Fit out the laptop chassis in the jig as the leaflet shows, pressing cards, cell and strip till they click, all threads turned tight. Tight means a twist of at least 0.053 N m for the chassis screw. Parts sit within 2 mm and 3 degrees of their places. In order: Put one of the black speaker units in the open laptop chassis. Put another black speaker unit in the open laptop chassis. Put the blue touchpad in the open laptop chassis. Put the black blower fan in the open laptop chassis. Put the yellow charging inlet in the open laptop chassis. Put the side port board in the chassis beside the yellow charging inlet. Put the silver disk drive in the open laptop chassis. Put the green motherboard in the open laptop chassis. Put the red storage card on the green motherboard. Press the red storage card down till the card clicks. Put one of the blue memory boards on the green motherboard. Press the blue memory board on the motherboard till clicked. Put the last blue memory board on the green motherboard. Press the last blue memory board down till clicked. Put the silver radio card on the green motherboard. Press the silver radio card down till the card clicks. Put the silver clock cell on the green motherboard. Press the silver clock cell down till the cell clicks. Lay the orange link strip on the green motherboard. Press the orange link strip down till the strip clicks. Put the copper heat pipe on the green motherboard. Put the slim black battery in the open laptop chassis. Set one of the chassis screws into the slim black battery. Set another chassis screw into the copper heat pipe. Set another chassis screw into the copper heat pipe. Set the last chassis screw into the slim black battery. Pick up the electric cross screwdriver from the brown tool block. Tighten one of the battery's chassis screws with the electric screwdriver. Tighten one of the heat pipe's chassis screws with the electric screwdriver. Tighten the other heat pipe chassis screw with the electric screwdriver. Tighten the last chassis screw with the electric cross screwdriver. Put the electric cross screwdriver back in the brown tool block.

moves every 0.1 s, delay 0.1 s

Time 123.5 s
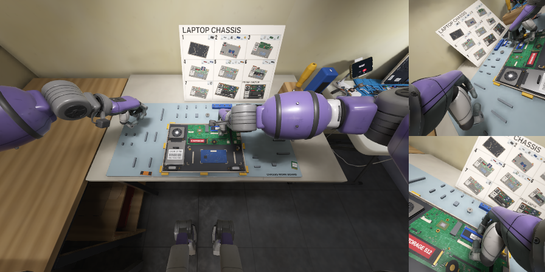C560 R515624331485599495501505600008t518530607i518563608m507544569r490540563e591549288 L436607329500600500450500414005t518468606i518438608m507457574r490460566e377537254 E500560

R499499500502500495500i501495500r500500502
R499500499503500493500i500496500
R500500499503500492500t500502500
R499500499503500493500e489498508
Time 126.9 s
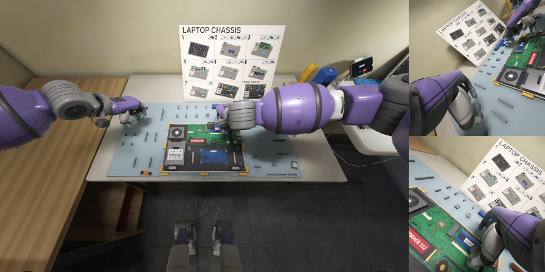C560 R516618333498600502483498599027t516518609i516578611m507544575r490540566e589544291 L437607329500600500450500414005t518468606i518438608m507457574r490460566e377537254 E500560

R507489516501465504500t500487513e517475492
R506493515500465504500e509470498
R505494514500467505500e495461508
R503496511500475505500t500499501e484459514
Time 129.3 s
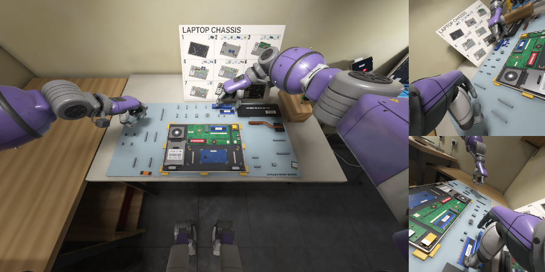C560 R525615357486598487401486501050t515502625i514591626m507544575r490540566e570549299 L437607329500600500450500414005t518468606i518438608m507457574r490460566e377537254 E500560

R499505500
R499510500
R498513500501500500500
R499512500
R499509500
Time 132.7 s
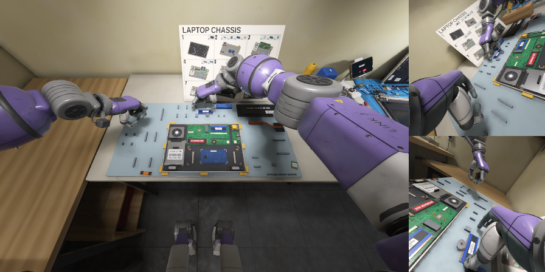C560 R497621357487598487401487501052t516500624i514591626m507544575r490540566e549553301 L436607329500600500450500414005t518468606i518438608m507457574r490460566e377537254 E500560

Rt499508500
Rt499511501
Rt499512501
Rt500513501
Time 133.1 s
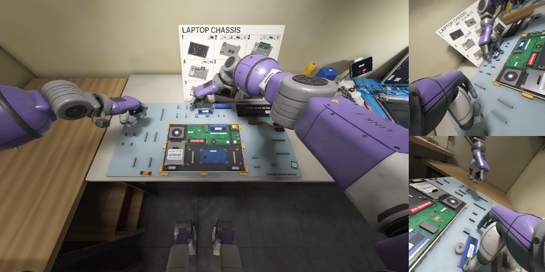C560 R495621357487598488401487501057t515496624i514591626m507544575r490540566e548553301 L436607329500600500450500414005t518468606i518438608m507457574r490460566e377537254 E500560

R498500499t500515500
R502500499t500516500
R505500499t500517500
R505500499t502514500
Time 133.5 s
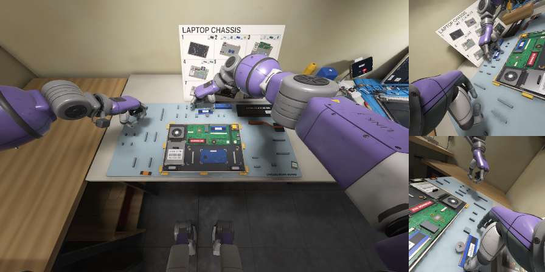C560 R496621357487598488401487501053t513499624i514591626m507544575r490540566e549553301 L436607329500600500450500414005t518468606i518438608m507457574r490460566e377537254 E500560

R504498499t502512500
R503495499t503510501
R501491499
R499489499t503506501
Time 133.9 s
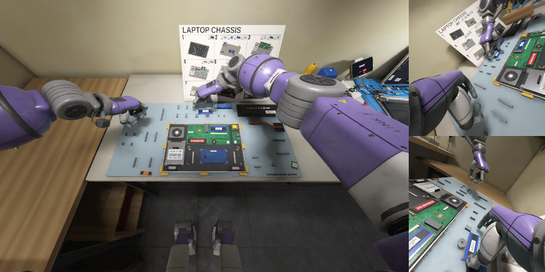C560 R499620357487598488401487501046t514507624i514591626m507544575r490540566e552553301 L436607329500600500450500414005t518468606i518438608m507457574r490460566e377537254 E500560

R499491500t502505501
R499495500t502504500
Rt502502500
Rt502501500
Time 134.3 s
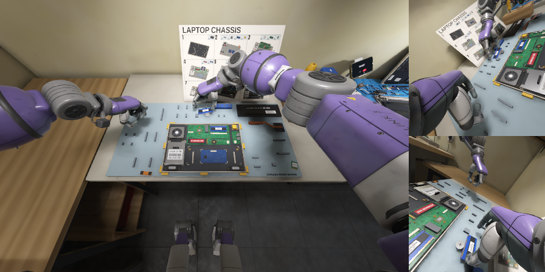C560 R499617357487598488401487501045t515508625i514591626m507544575r490540566e555551301 L436607329500600500450500414005t518468606i518438608m507457574r490460566e377537254 E500560

Rt501500500
hold
Rt500499500
Rt500498500
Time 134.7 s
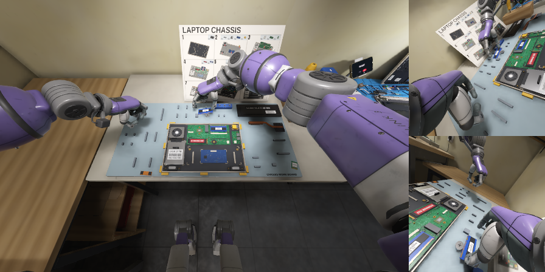C560 R499617357486598487401486501046t516507625i514591626m507544575r490540566e555551301 L436607329500600500450500414005t518468606i518438608m507457574r490460566e377537254 E500560

R501502501
R501505502t499497500
R501507502t499497500
R501507501
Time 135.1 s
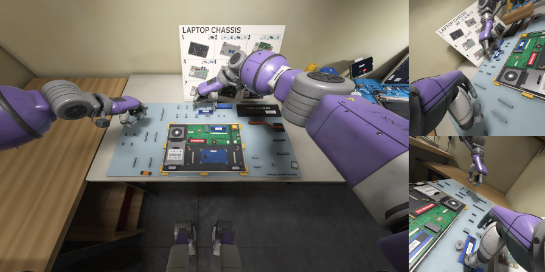C560 R499618357486598487401486501048t516505625i514591626m507544575r490540566e553552301 L437607329500600500450500414005t518468606i518438608m507457574r490460566e377537254 E500560

R501506500
R501506500
R503504500
R505502500
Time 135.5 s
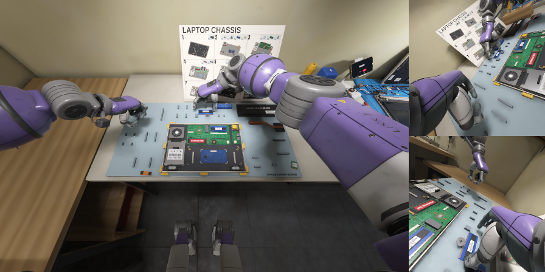C560 R499621357486598487401486501050t515503625i514591626m507544575r490540566e551553301 L437607329500600500450500414005t518468606i518438608m507457574r490460566e377537254 E500560

R507501500
R508501500
hold
Rt499498499
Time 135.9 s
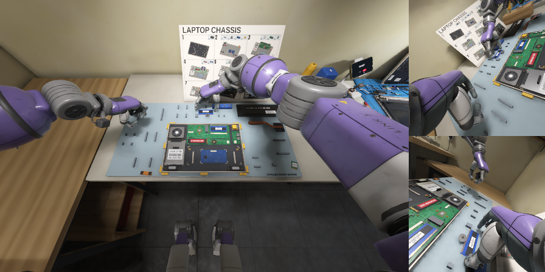C560 R502621357486598488401486501049t515504625i514591626m507544575r490540566e552553301 L437607329500600500450500414005t518468606i518438608m507457574r490460566e377537254 E500560

R501500500
Rt499497499
Rt500499500i501501500
R500492500500501500500t501505496i501495494
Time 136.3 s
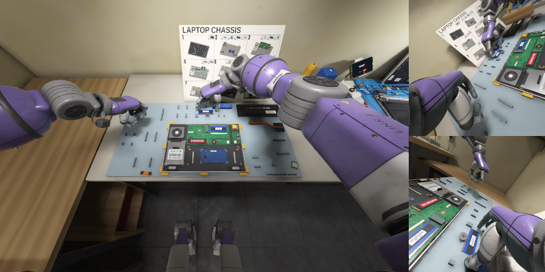C560 R502621357487598487401486501050t515502624i514591626m507544575r490540566e553553301 L437607329500600500450500414005t518468606i518438608m507457574r490460566e377537254 E500560

R500483500500504500500t501511488i500490486
R500482500500513498500t501513483i501489483e538486499
R499486500499523497500t500510486i501490487e544482496
R497490498499530498500t500505496i500499499
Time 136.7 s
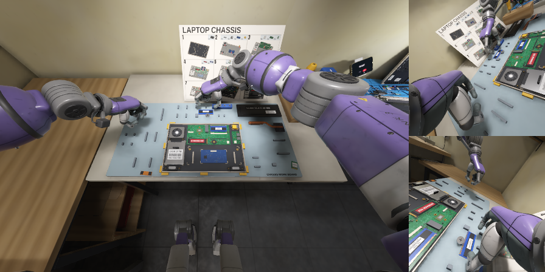C560 R502616357487599489401488509035t516513614i515580613m507544575r490540566e562550301 L437607329500600500450500414005t518468606i518438608m507457574r490460566e377537254 E500560

R495493498499533498500t500508499i501492498m500500498r500500499
R494495498499531498500t500502499i500498499m499500500r500500501
R495497498499524499500i500499497e505468504
R497499499499517500500t500499498i500500499m500500501r500500501
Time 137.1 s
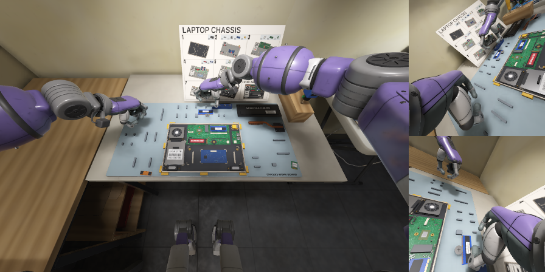C560 R501613357487599493414492550023t516521608i516573608m506544574r490540565e575540300 L436607329500600500450500414005t518468606i518438608m507457574r490460566e377537254 E500560

R498501500499513500500t500503498i501494498m500500499r500500499
R498502499499511499500t501511497i502486495m501500497r500500497
R497501499499510499500t501500500i500499500m500499500r500500499
R498501500499510499500t500498501i499505502m500500501r500500501
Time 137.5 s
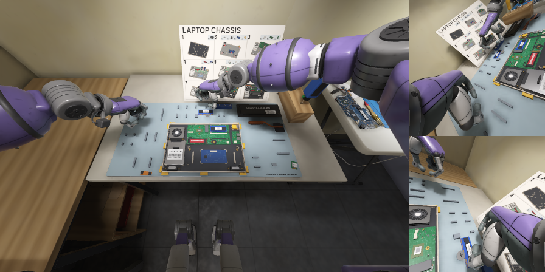C560 R500613357486599495426494567018t516523605i517568606m506544573r490540565e573530302 L436607329500600500450500414005t518468606i518438608m507457574r490460566e377537254 E500560

R499501498498510499500e484478504
R499501498498513499500e501500500
R498504499498519499500t500499500e515525496
R500504502499524499500e515532495
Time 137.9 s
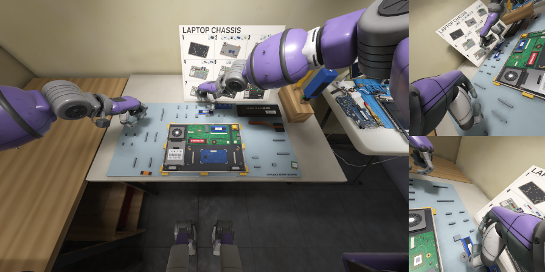C560 R499614356487599494437496578022t516521606i516573608m506544574r490540566e568523303 L437607329500600500450500414005t518468606i518438608m507457574r490460566e378538254 E500560

R500503503499527499500e506525497
R499507501498531499500
R498510500497534499500
R498512500497529499500
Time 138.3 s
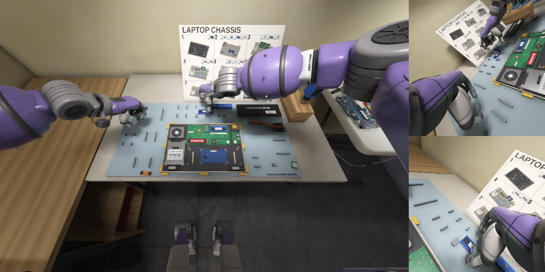C560 R499616356487599497471499596023t516521606i516573608m506544574r490540566e571534302 L436607329500600500450500414005t518468606i518438608m507457574r490460566e377537254 E500560

R499514500498519500500e485512502
R500511500500509500500
hold
R500502499
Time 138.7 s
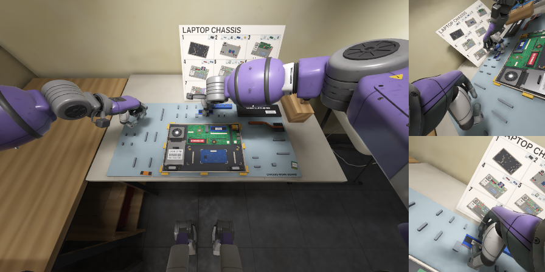C560 R498620356486599498501502600023t516521606i516573608m506544574r490540566e566540302 L437607329500600500450500414005t518468606i518438608m507457574r490460566e377537254 E500560

hold
hold
hold
Re504512497
Re508525492
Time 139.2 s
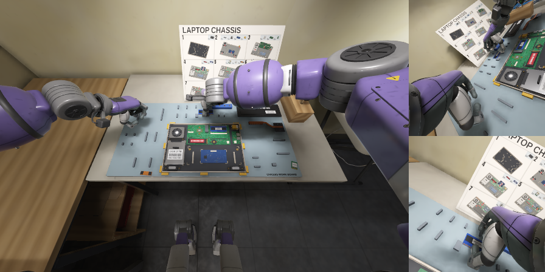C560 R498621356486599498501502600023t516521606i516573608m506544574r490540566e566540302 L437607329500600500450500414005t518468606i518438608m507457574r490460566e377537254 E500560

Re508530490
R500500500500500500500e506531488
R500501500e504533487
Re501532486
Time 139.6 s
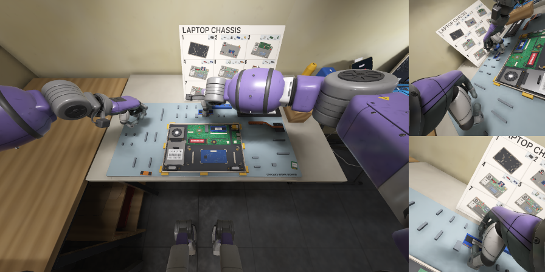C560 R498621356487599498501502600023t516521606i516573608m506544574r490540566e569551299 L436607329500600500450500414005t518468606i518438608m507457574r490460566e377537254 E500560

Re499530486
Re496530485
Re494530485
Re492528484
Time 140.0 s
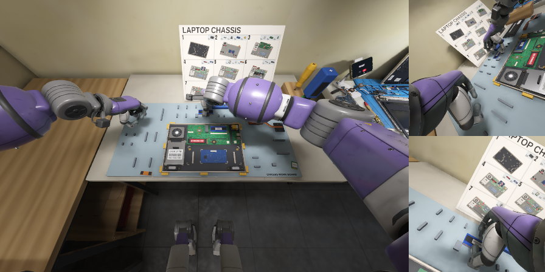C560 R498621356487599498501502600023t516521606i516573608m506544574r490540566e569564293 L436607329500600500450500414005t518468606i518438608m507457574r490460566e377537254 E500560

Re490525485
hold
R500501500
hold
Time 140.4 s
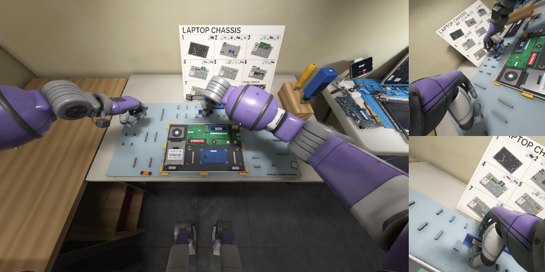C560 R498621356486599498501502600023t516521606i516573608m506544574r490540566e566573287 L436607329500600500450500414005t518468606i518438608m507457574r490460566e377537254 E500560

hold
hold
R501507500
R501515501
R501518500
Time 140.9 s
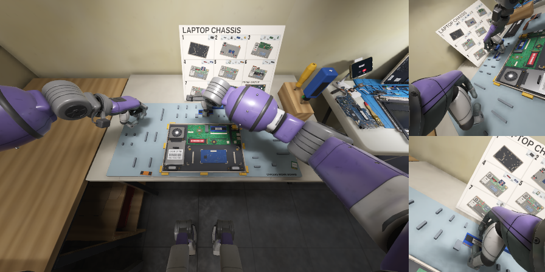C560 R499623356487599498501502600023t516521606i516573608m506544574r490540566e566573287 L437607329500600500450500414005t518468606i518438608m507457574r490460566e377537254 E500560

R500513500
R500507500
R500503500500500499500
hold
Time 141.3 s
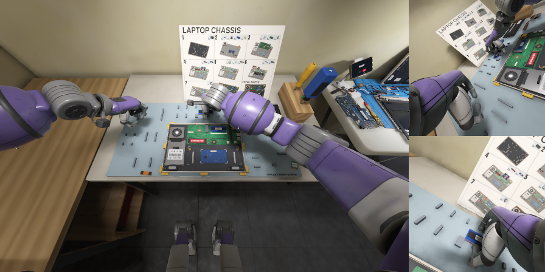C560 R499627357487599498501502600022t516521606i517573607m506544574r490540566e565575286 L437607329500600500450500414005t518468606i518438608m507457574r490460566e377537254 E500560

hold
Rt500503500i500498500
Rt501508500i501492500
Rt500504500i500499500
Rt500502499i500497499m500500499r500500498
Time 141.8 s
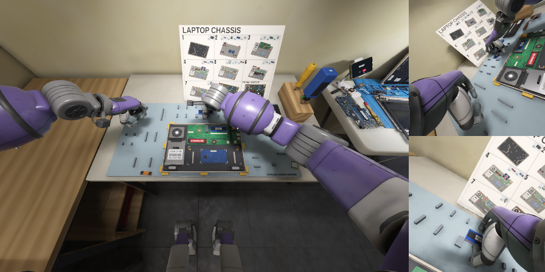C560 R499627357487599499501502600019t517523606i517571607m506544574r490540566e565575286 L436607329500600500450500414005t518468606i518438608m507457574r490460566e377537254 E500560

Rt500504498i500495498m500500497r500500497
R500501499t501505498i501493498
Ri501494499m500500497r500500497
Rt501505499m500500497r500500497
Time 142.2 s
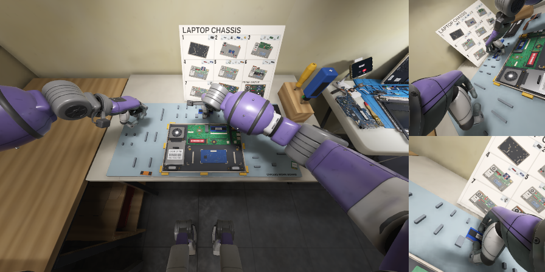C560 R499628357487599498501502600014t517527605i517568606m506544572r490540564e564575286 L437607329500600500450500414005t518468606i518438608m507457574r490460566e377537254 E500560

Rm500500497
Rt500507498i501493498m500500497r500500497
Ri501492498m500500497
R500501500m500500497r500501497
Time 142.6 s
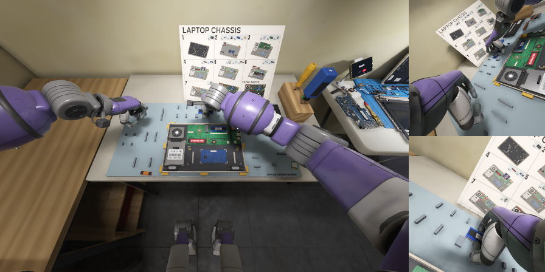C560 R499627357487599498501502600014t517527606i517568607m506544568r490540561e564575286 L436607329500600500450500414005t518468606i518438608m507457574r490460566e377537254 E500560

R500497500
R500494500m500500497r500501498
R500489500t500506498i501493497r500501498
R500487500t500503499i501496498m500501498
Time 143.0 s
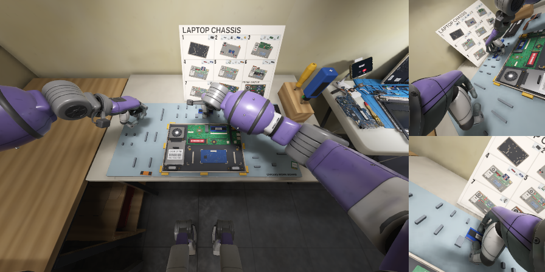C560 R499626356488599498501502600014t517527606i517568608m506544565r490541558e565575286 L437607329500600500450500414005t518468606i518438608m507457574r490460566e377537254 E500560

R500491500r500501499
R500496501i500497499m500500501r500501501
hold
hold
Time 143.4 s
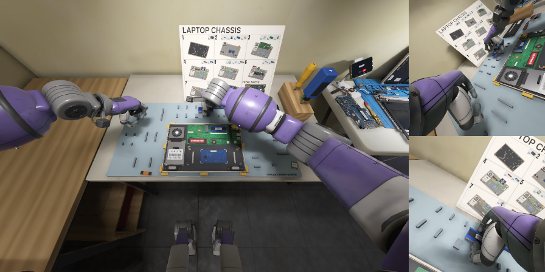C560 R499623356487599498501502600014t517527606i518567607m506545563r490542556e565574287 L436607329500600500450500414005t518468606i518438608m507457574r490460566e377537254 E500560

hold
R501493498500499500500
R502488495500496500500
R506489490500488500500
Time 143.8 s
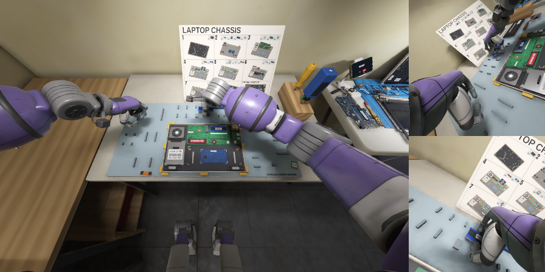C560 R499622356487599498500502600014t517527606i517568608m506544564r490543557e566574287 L436607329500600500450500414005t518468606i518438608m507457574r490460566e377537254 E500560

R509494484500478500500
R510497483499468500500t500504499i501496499
R509498484499462500500t500505498i501495498
R507498486500460500500t500506498i501494498m500501499r500500499
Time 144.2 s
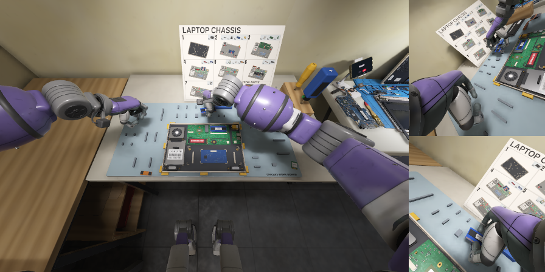C560 R502619350489599494472502596014t517527606i517567608m506544564r490543557e575571285 L437607329500600500450500414005t518468606i518438608m507457574r490460566e377537254 E500560

R507500487500459500500i501493497
R506500488499458500500t500507497
R506499489499458501500t500508497i501492497m500500499
R505499489500458501500
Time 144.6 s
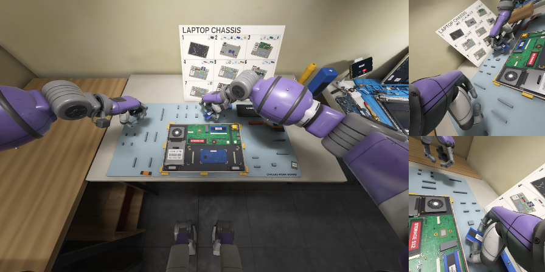C560 R505618345495599489423503564014t517527606i517567608m506545564r490543556e582565286 L437607329500600500450500414005t518468606i518438608m507457574r490460566e377537254 E500560

R505500490500458501500
R505500489500457500500r500500499
R505500489500458500500
R504500489500458500500
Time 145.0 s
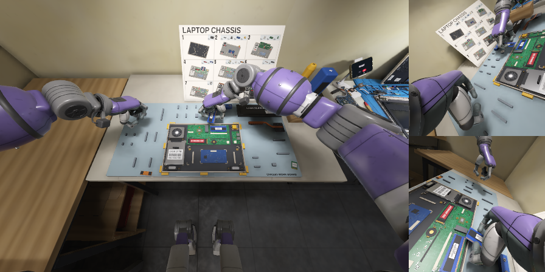C560 R507618340501599489401502510014t517527606i517567608m506545563r490543556e577563290 L436607329500600500450500414005t518468606i518438608m507457574r490460566e377537254 E500560

R504500489500458500500
R505500488500458499500e472489515
R506500488500458499500e473489514
R506500488500458499500e474491511
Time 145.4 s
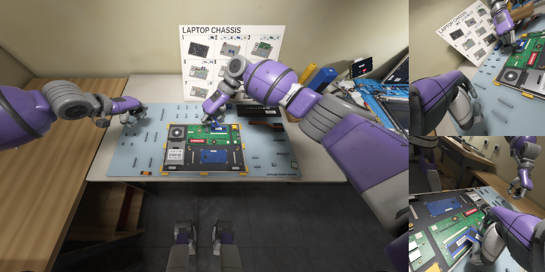C560 R510618335507599492413502451014t517527606i517567608m506545563r490543555e567560295 L437607329500600500450500414005t518468606i518438608m507457574r490460566e377537254 E500560

R506502486500459499500e477493508
R507501485500459499500
R508502485500460499500
R509503483500462500500
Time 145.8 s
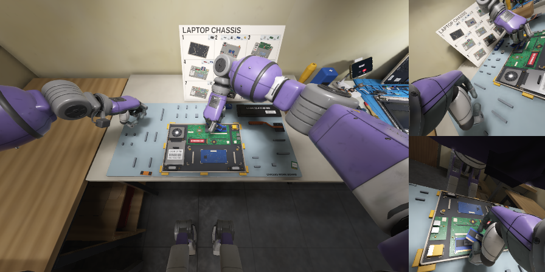C560 R512618330510599498454503411014t517527606i517567608m506545563r490543555e559557299 L436607329500600500450500414005t518468606i518438608m507457574r490460566e377537254 E500560

R509505483500467500500e502497501
R508510486500478499500e504495502
R506513490500487499500e502498501
R503510495
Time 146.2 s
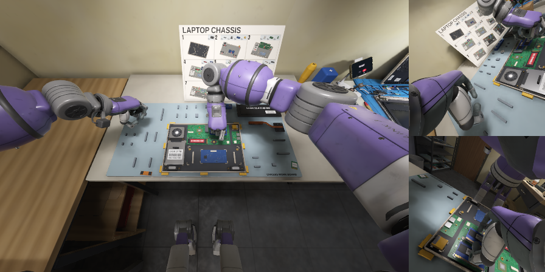C560 R516621324510599503500503400014t517527606i517567608m506545563r490543555e558555299 L437607329500600500450500414005t518468606i518438608m507457574r490460566e377538254 E500560

R501505498t500506498i501494497
Rt501504499i501496498
Rm500500501r500500501
Rr500500502
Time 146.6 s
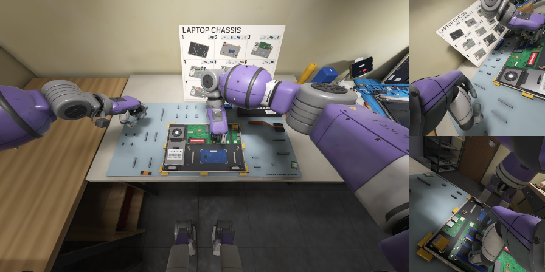C560 R517623322510599503504503400014t517527607i517567608m506545563r490543555e558556299 L436607329500600500450500414005t518468606i518438608m507457574r490460566e377537254 E500560

Rm500500502
hold
R499501500501500502500
R499501500501500504500
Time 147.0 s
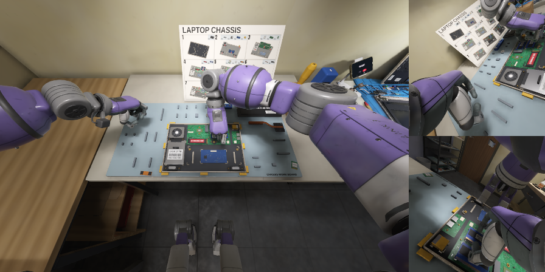C560 R517623322510599503503503400014t517527607i518567607m506545565r490543557e558556299 L436607329500600500450500414005t518468606i518438608m507457574r490460566e377537254 E500560

R500501500
hold
hold
hold
R500501500501500501500
